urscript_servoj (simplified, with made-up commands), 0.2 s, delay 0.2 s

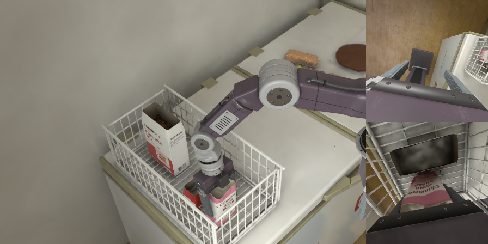R joints 48 65 77 9 46 35, 364 -482 75, 0 18 -98, -100 0 0, 87. L joints -48 12 110 0 58 48, 278 -54 323, 0 0 -100, 0 -100 0, 110. Torso joints 781. Camera 865 88 1189, -41 -58 -71, -75 66 -10
right: servoj([0.8404, 1.1277, 1.3479, 0.1622, 0.8047, 0.6137])
right: rq_move(54)
left: servoj([-0.8347, 0.2075, 1.9253, 0.0015, 1.0080, 0.8349])
left: rq_move(0)
set_torso([0.781])

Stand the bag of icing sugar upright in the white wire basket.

right: servoj([0.8389, 1.1283, 1.3473, 0.1577, 0.8008, 0.6180])
right: rq_move(0)
left: servoj([-0.8357, 0.2095, 1.9228, 0.0012, 1.0090, 0.8361])
